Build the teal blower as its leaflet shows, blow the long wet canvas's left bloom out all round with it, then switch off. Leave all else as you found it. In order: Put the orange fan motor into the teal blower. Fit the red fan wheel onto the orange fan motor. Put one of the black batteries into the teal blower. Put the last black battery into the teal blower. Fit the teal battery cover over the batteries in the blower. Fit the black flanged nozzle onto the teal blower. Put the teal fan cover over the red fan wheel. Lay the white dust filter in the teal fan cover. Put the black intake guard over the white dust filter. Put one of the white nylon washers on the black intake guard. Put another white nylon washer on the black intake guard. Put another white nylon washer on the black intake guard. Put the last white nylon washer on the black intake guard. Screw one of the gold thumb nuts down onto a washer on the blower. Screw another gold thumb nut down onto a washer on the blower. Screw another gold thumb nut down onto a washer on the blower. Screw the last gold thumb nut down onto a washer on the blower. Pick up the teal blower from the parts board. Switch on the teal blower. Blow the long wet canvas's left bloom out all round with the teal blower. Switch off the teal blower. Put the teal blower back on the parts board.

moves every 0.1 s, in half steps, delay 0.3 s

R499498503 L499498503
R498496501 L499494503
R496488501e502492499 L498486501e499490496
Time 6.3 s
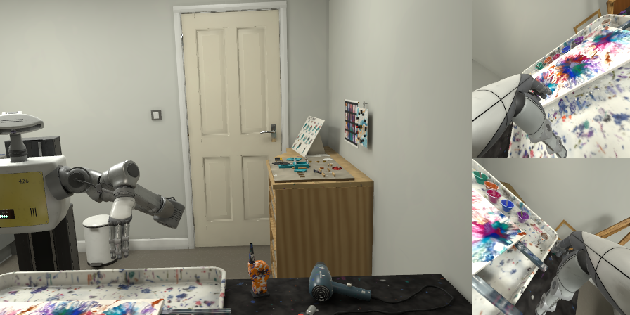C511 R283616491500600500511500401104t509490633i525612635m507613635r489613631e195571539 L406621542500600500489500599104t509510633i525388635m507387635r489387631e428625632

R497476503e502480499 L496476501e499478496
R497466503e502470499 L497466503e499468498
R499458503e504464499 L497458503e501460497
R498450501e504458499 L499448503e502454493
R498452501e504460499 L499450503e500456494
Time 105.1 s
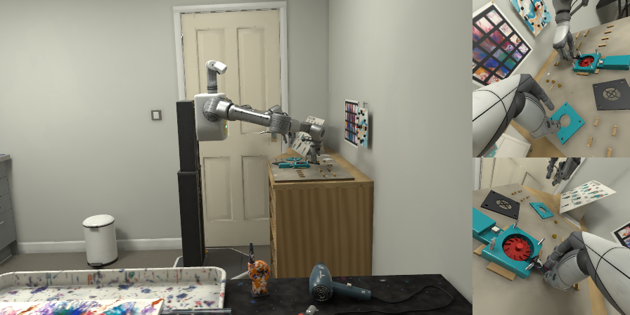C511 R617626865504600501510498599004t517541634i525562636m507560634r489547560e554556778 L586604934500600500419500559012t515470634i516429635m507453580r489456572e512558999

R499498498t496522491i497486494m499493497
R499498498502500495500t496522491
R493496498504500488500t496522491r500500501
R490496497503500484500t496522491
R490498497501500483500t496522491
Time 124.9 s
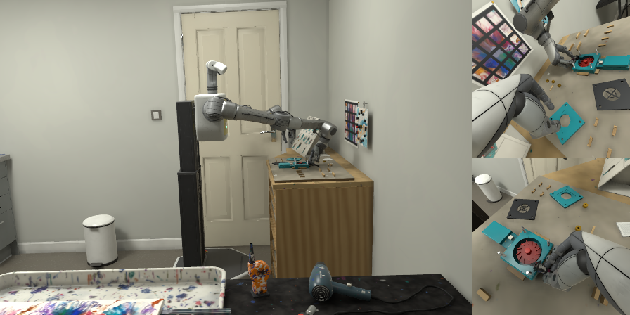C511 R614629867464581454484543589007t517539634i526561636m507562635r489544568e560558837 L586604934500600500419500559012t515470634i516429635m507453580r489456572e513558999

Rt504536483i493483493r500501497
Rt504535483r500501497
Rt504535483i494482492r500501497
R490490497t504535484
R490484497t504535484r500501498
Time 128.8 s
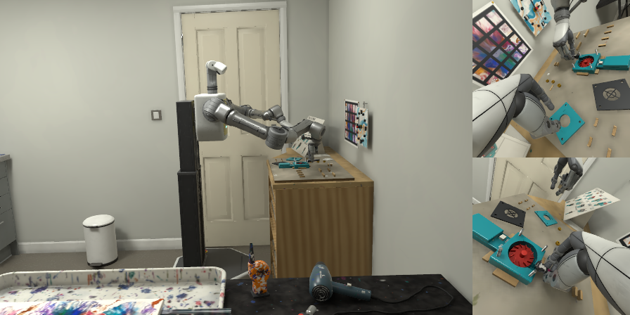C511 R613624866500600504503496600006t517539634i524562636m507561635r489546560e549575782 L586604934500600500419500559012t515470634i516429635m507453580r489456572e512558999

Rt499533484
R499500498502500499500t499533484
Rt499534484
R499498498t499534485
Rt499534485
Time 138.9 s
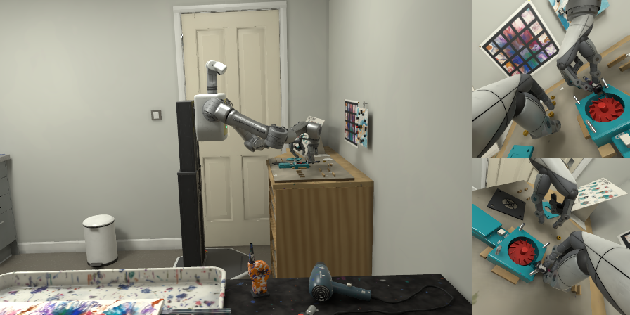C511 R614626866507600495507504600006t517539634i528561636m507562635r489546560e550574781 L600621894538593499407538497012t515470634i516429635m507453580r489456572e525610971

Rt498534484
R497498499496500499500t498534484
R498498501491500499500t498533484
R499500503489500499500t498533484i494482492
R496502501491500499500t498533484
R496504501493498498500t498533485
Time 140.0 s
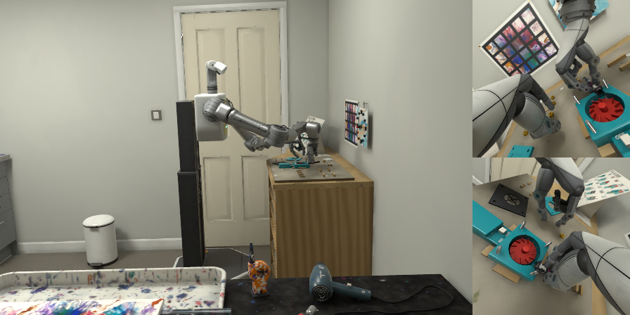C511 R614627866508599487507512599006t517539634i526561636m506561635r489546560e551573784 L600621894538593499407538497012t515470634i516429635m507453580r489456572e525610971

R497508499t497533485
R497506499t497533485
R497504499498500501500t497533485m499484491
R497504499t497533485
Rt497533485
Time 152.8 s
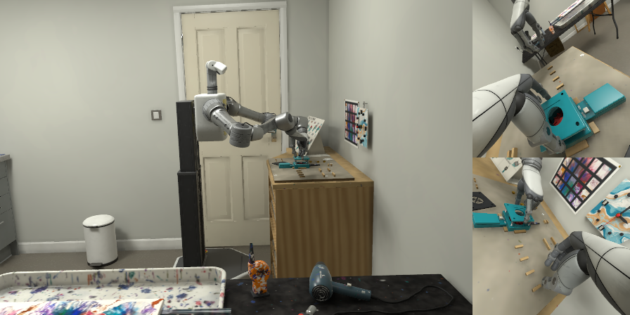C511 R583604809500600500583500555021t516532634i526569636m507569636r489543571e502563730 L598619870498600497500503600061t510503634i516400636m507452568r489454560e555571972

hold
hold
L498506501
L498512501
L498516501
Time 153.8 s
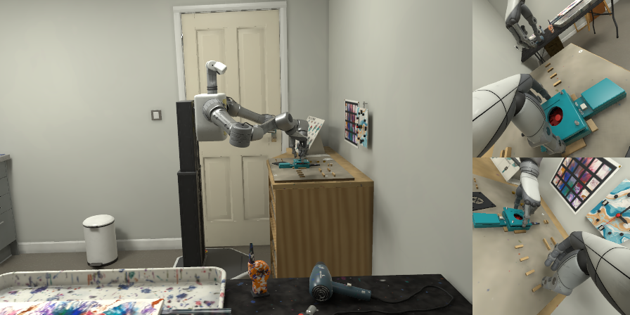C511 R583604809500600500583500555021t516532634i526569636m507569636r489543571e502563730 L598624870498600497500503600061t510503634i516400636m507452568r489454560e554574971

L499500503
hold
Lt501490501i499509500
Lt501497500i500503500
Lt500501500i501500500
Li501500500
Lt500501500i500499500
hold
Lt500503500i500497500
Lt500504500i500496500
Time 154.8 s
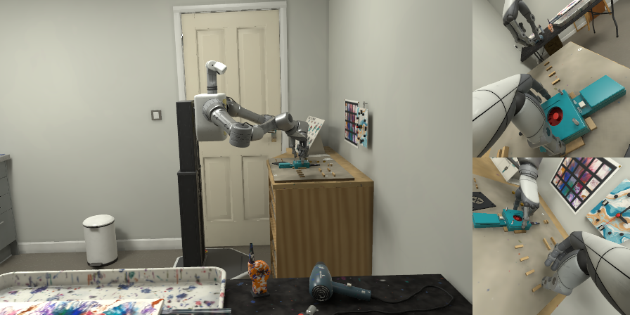C511 R583604809500600500583500555021t516532634i526569636m507569636r489543571e502563730 L598626870498600497500503600064t510505633i517398635m507452568r489454560e554575971

Lt500503500i500496500m500500502r500501502
Lt500499500i500497500m500501506r500502505
Lm500500506r500503507
Lm500500507r500502507
L498496501m500500506r500501506
L498484501m500501505
L496472501m500501503
L497464503m500500502r500500501
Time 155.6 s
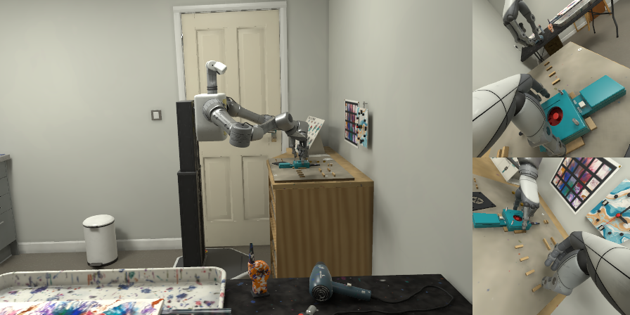C511 R583604809500600500583500555021t516532634i526569636m507569636r489543571e502563730 L598626870498600497500503600068t509506633i517392635m507452575r489457568e554575971

L496460501
L498462501
L499468503
L499482503
hold
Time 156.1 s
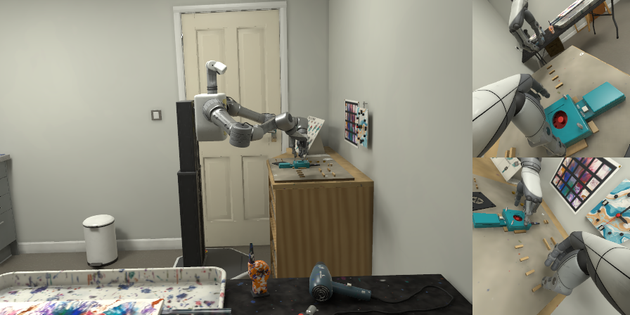C511 R583604809500600500583500555021t516532634i526569636m507569636r489543571e502563730 L597619870498600497500503600068t509506633i517392635m507453580r489457571e555572971

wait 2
Lt500501500i500499500
Lt500502500i500498500
Lt500503500i500497499
Lt500503500i500497499
hold
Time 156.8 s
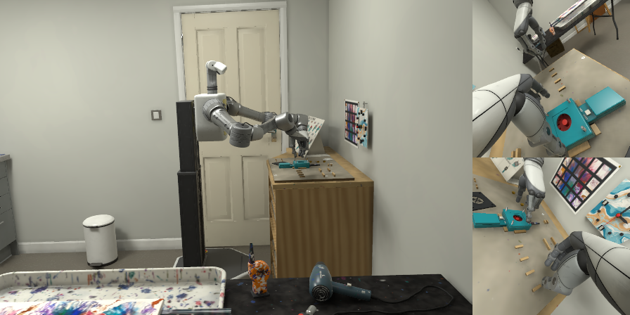C511 R583604809500600500583500555021t516532634i526569636m507569636r489543571e502563730 L598615870498600497500503600070t509507633i517390635m507453580r489457571e556570972

hold
hold
hold
L508498512502486499500t500497501i499501500
L522498526502472499500t501494501i500504501
L537498540500456500500t502491501i500507500
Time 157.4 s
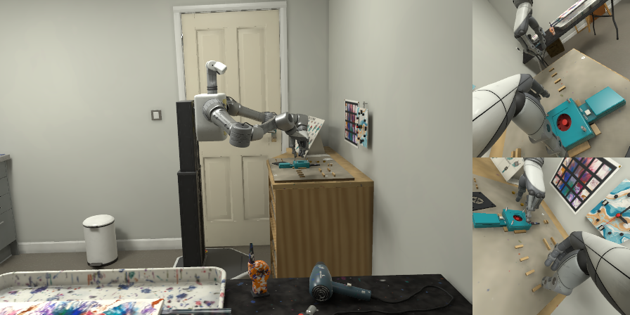C511 R583604809500600500583500555021t516532634i526569636m507569636r489543571e502563730 L598615870498600497500503600073t509510633i517390635m507453580r489457571e556570972

L547498552500442500500t502490500i500507499
L556498559502434499500t502491500i500506499
L561498562502428499500t502491498i500506499
L564498563502424499500t502490495i500508496
L564500563502424499500t503490492i500510493
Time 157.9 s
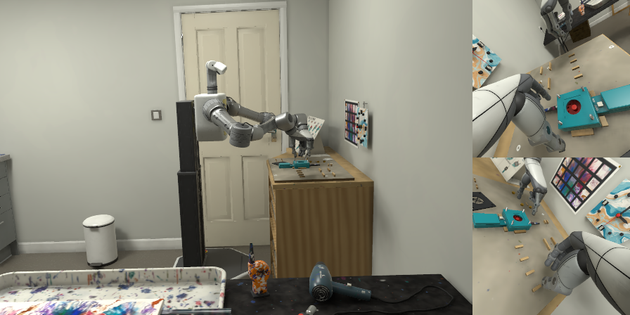C511 R583604809500600500583500555021t516532634i526569636m507569636r489543571e502563730 L607615880498600498463501593056t510499634i516401636m507453580r489457571e553571977

L564498563502426499500t503490490i500510490
L564498565504426499500t501496495i500504495
L564498565504424499500t501497496i500504495
L564498563503424497500t500500502i500501500
L564498563503424497500t500496502i501505500m500500498r500499498
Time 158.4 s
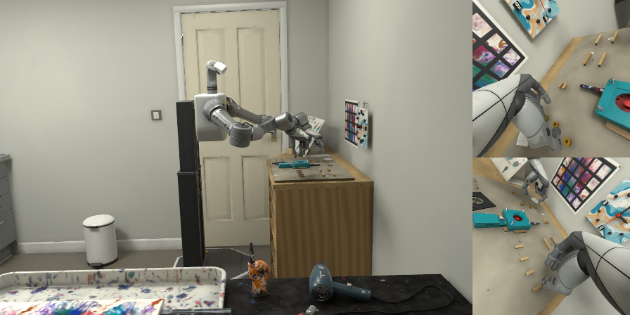C511 R583604809500600500583500555021t516532634i526569636m507569636r489543571e502563730 L625615897498600498412499547033t514483625i517415627m507453580r489457571e549576980

L564498563504424499500t500501500i500501499m500501500r500500501e525498449
L560498560504428499500t500501500i500500499r500500501e530490445
L555500555503434497500t500498500i500502499m500500499r500500499e527490444
L539514541503452497500t500499499i499498500m500499500r500499500
L521530525502472499500t500497499i500502499r500500499
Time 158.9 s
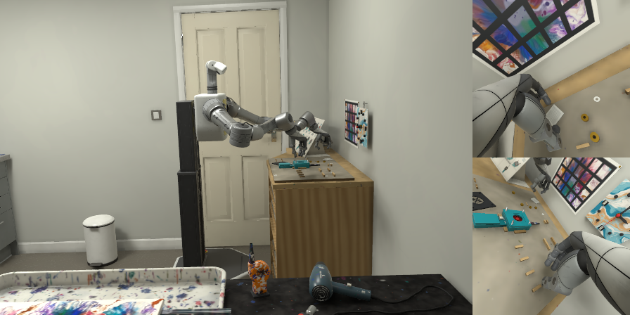C511 R583604809500600500583500555021t516532634i526569636m507569636r489543571e502563730 L644615915499600499404499472030t514482624i517418624m507453580r489457571e554578968

L508540510502488499500t500501498i500498499m500500501r500500501
L499540504t499500500i500501500
L498524501t500501499i500499500
Lt500500499
hold
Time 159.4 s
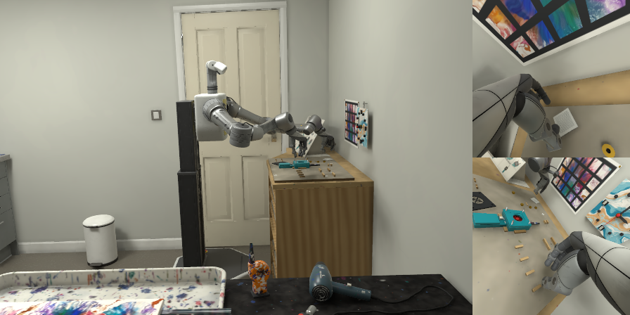C511 R583604809500600500583500555021t516532634i526569636m507569636r489543571e502563730 L651622921500600500414500449029t514481623i517418624m507453580r489456571e556579961

hold
L497514503
L497530503
L496532501
L498526501
L498520501
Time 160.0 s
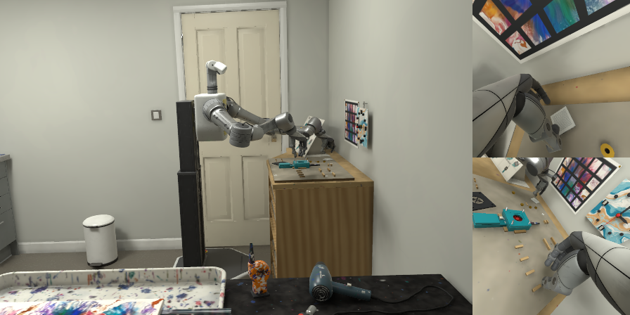C511 R583604809500600500583500555021t516532634i526569636m507569636r489543571e502563730 L651626921500600500414500449029t515481622i517418624m507453580r489456571e554582960

L496516501
L496516501
L499514503
L499506503
hold
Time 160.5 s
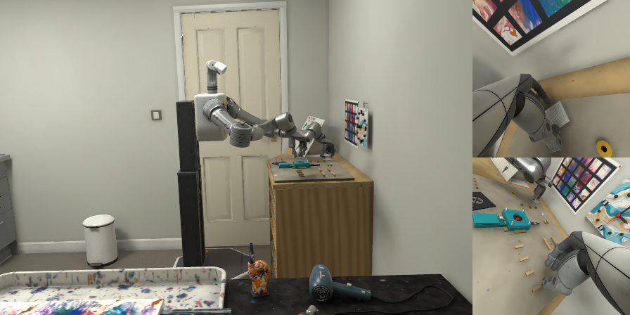C511 R583604809500600500583500555021t516532634i526569636m507569636r489543571e502563730 L651633921500600500414500449029t515481622i517418624m507453580r489456571e554584959

hold
Lt500499500i500501500
Lt501496500i501504500
hold
Li501505500
Lt499500500i500502499
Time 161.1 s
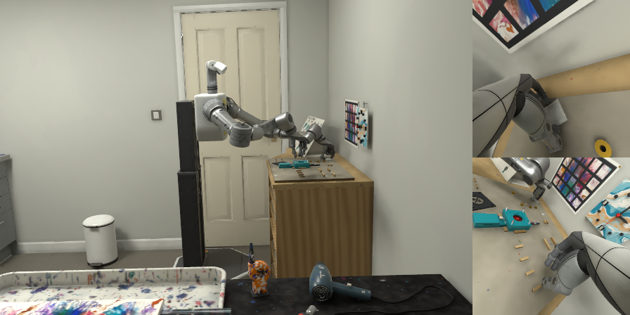C511 R583604809500600500583500555021t516532634i526569636m507569636r489543571e502563730 L651635921500600500414500449029t515481622i517418624m507453580r489456571e553585958

Lt500497499i500505498m500500497r500500497
Lt500497499
Lt500495499i500505499m500500496r500500497
Lm500500497r500500497
Lm500500497r500500497
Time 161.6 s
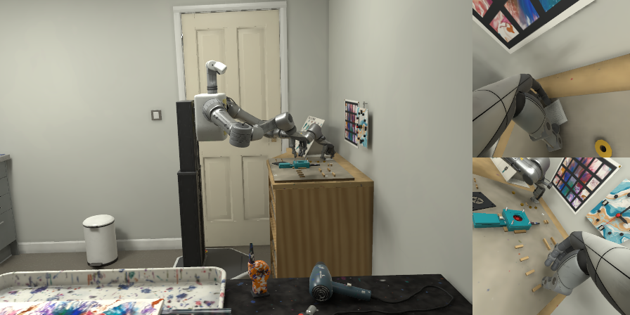C511 R583604809500600500583500555021t516532634i526569636m507569636r489543571e502563730 L651635921500600500414500449026t515479622i517421623m507453578r489456570e553585958

Lt500495499i501505499m500500497r500500497
L496496501t500495499m500500497r500499497
L496480501
L499458503t500495499m500500497r500499498
L498442501
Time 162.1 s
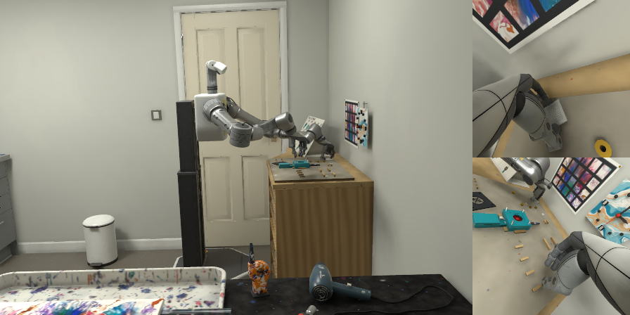C511 R583604809500600500583500555021t516532634i526569636m507569636r489543571e502563730 L651635921500600500414500449026t515479622i517422623m507453573r489456565e553585958

L492436496
L481442487500504500500
L468456475500508500500
L447476455500514500500e495504510
L429488435501520502500
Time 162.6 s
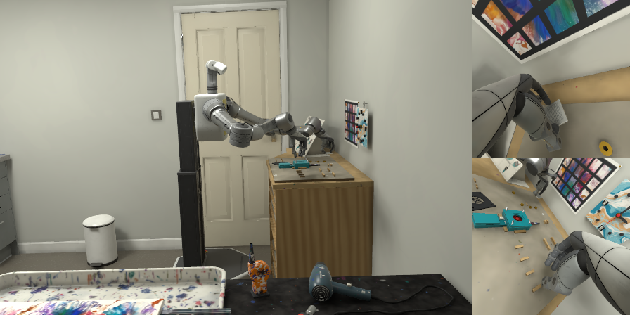C511 R583604809500600500583500555021t516532634i526569636m507569636r489543571e502563730 L649621920501600500413501450026t515479622i517422623m507453570r489455563e555581961

L417496425501522502500
L414498421498524501500
L414500421498524501500
L414500421501524502500e493518485
L413500420501524502500e497516480
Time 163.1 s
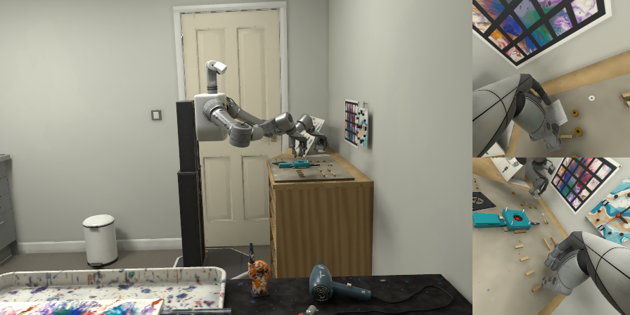C511 R583604809500600500583500555021t516532634i526569636m507569636r489543571e502563730 L633617905501600501407501464026t515479622i517422623m507453570r489455563e552584963

L413500420499524503500e495518474
L415500423499524503500e496518470
L418500427499522503500e497518467
L434510442501518502500e497518472
L454518459501512502500e495514479
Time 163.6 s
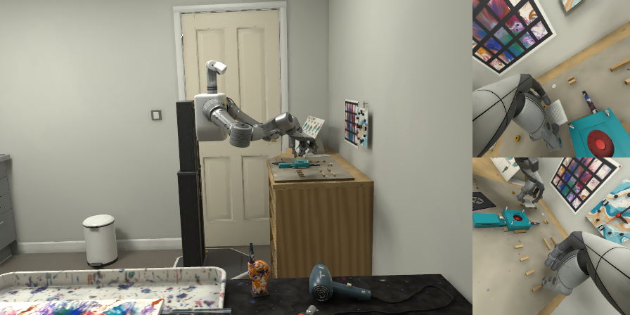C511 R583604809500600500583500555021t516532634i526569636m507569636r489543571e502563730 L610617883501600500401501486026t515479622i517422623m507453570r489455563e549591959

L476528481498506501500
L490534495
L496522501
hold
L498500501
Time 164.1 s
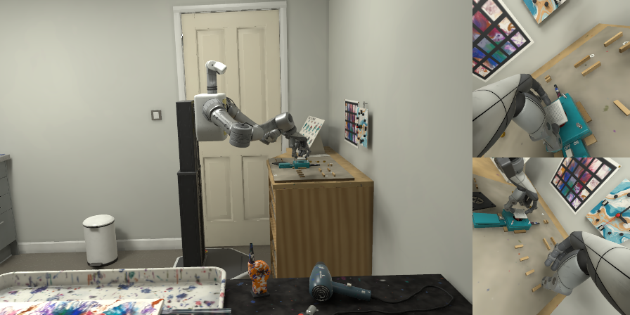C511 R583604809500600500583500555021t516532634i526569636m507569636r489543571e502563730 L597622871501600500400501498026t515479622i517422623m507453570r489455563e548595953

hold
hold
L501498502498500501500
L501500502494498500500
L499504503
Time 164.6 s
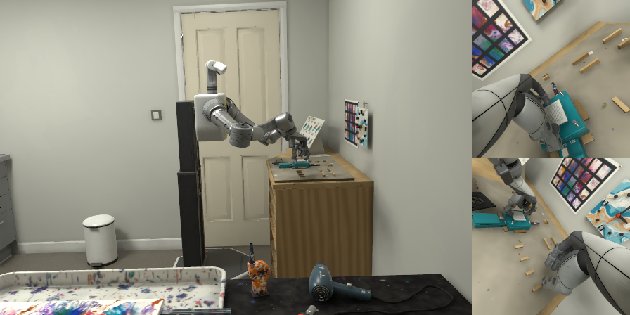C511 R583604809500600500583500555021t516532634i526569636m507569636r489543571e502563730 L597624871501600500400501498026t515479622i517422623m507453570r489455563e546597953

L499506503
L498506501
L498504501
hold
hold
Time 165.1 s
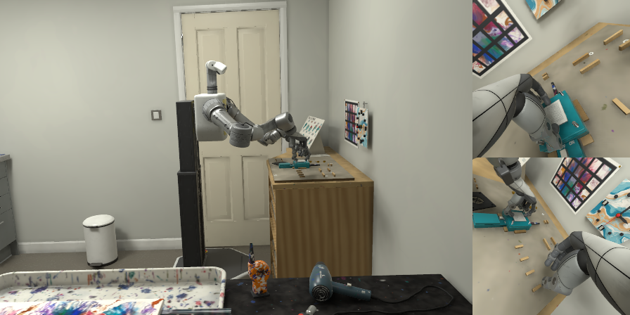C511 R583604809500600500583500555021t516532634i526569636m507569636r489543571e502563730 L598626871501600497400501497026t515479622i517422623m507453570r489455563e545598954

Lt500496499i500504499m500499500r500499499
Lt500499500i500501500m500499500r500499500
Lt500501500i500499500m500501500r500501500
Lm500501500r500501501
Lt500502500i500498500
Lt499503501i499496500m500500503r500500502
Lt500502501m500500506r500501505
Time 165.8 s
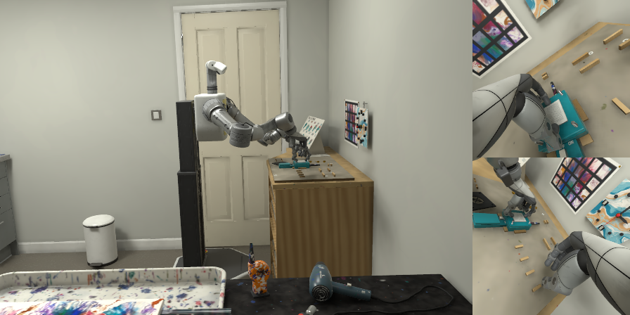C511 R583604809500600500583500555021t516532634i526569636m507569636r489543571e502563730 L598626871501600497400501497027t515480622i517421623m507453570r489455562e545598954

Lm500500507r500501506
Lm500500506r500501506
L497490503m500500504
L497484503m500500503r500500502
L498486501r500500501
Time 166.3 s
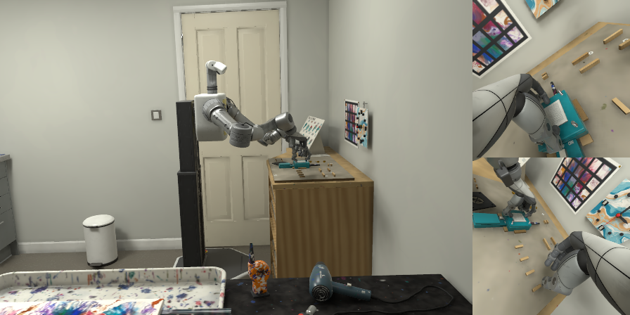C511 R583604809500600500583500555021t516532634i526569636m507569636r489543571e502563730 L598626871501600497400501497031t514482623i516417623m507453576r489456568e545598954

hold
hold
hold
L498498505500502500500t501497499i501504500
L496498506502504499500t501493499i501507500
L494498506t502490499i501510500
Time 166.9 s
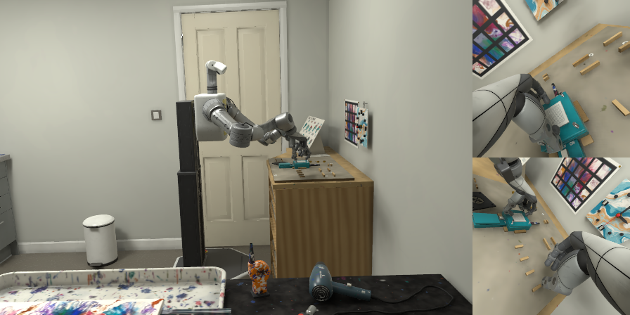C511 R583604809500600500583500555021t516532634i526569636m507569636r489543571e502563730 L598624870501600497400500497031t514482623i516417623m507453580r489457571e546597953

L494498506502502499500t502491500
L494500506503504501500t501493500i500505500
L494500506t500497500i500504500
L496500506500504500500t500500499i500501500
L496500506502504499500t500497499i501505499m500500498r500500499
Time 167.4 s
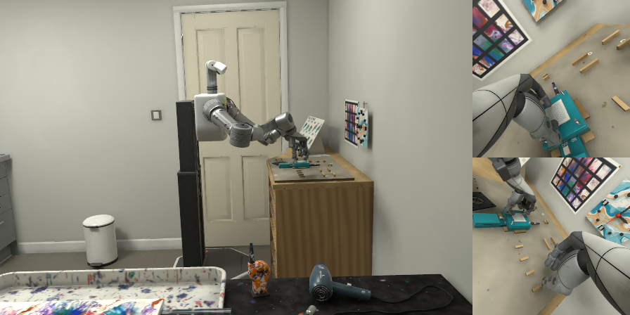C511 R583604809500600500583500555021t516532634i526569636m507569636r489543571e502563730 L597624872501600499400501500016t516472622i517427624m507453580r489457571e546597955

L495502504t500499500i500501500m500499500r500500501
L496506501t500496500i500504499m500500499r500500499
L498508501t500500501i500499501m500500501r500500501
L499506503i500499500m500500501
L498504505
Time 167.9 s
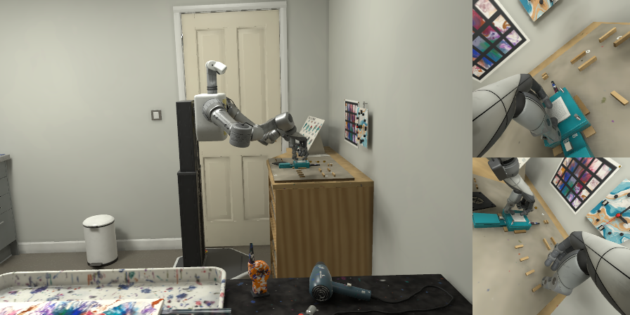C511 R583604809500600500583500555021t516532634i526569636m507569636r489543571e502563730 L596625872500600500400500503011t517469622i518431623m507453579r489457571e546597956

L496504506
L494504506
L494502506i499499501
L494502506
L494502506
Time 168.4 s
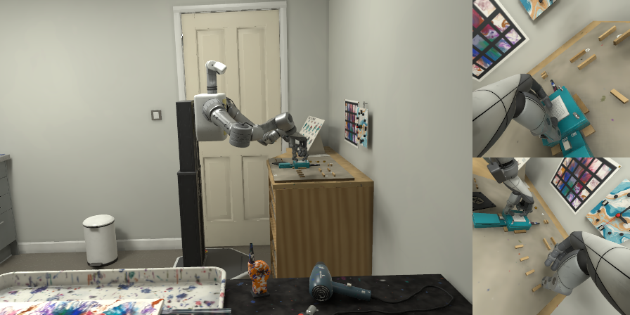C511 R583604809500600500583500555021t516532634i526569636m507569636r489543571e502563730 L596626873501600500400501503010t517468622i518430623m507453580r489457572e545598956

L492502507
L494500506
L497498503i500500501
L502494499
L509492489e514488487
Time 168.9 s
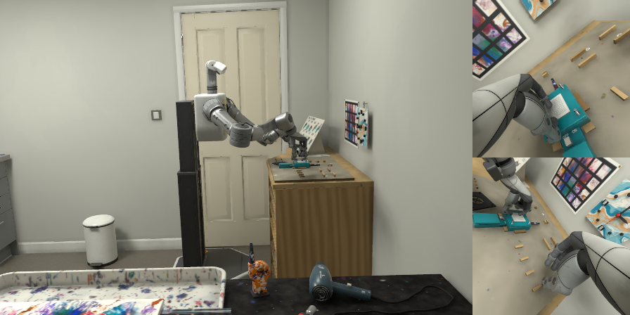C511 R583604809500600500583500555021t516532634i526569636m507569636r489543571e502563730 L595626874501600500400501503011t517468622i518430623m507453580r489457572e544598957

L518492479
L521496476
L522500478
L511504488
L502506499
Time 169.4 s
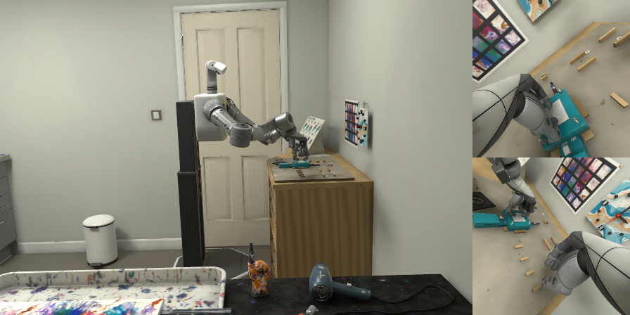C511 R583604809500600500583500555021t516532634i526569636m507569636r489543571e502563730 L598625871500600500400500503011t517469622i518430624m507453580r489457572e546596955

L499508503
L499506503
L499506503
L499504503i500501499
L499498503
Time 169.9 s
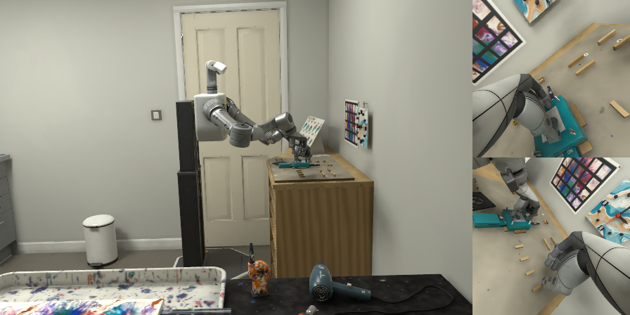C511 R583604809500600500583500555021t516532634i526569636m507569636r489543571e502563730 L600626868500600500400500503011t517468622i518430624m507453580r489457572e547596951

L499488503
L497474503
L497466503
L497476503
hold
hold
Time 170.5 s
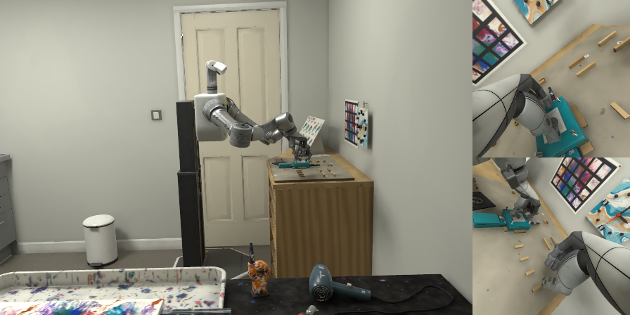C511 R583604809500600500583500555021t516532634i526569636m507569636r489543571e502563730 L600624868500600500400500503011t516469622i518430623m507453580r489457572e548595951

hold
L497478503t500502500i500498501
L491460510500504500500e511480509
L472468535497524499500i500498500e497484558
L450484564496548495500e471490613
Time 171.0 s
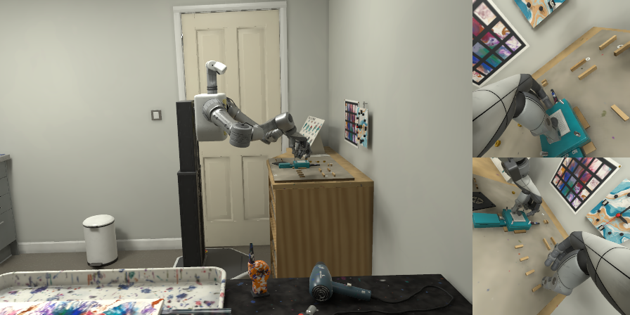C511 R583604809500600500583500555021t516532634i526569636m507569636r489543571e502563730 L600620868500600500400500503011t516469622i518430623m507453580r489457572e549594951

L432494585494564494500e446486652
L423496596493572492500
L419498597493574492500
L418500595494576494500
L422502592494574494500
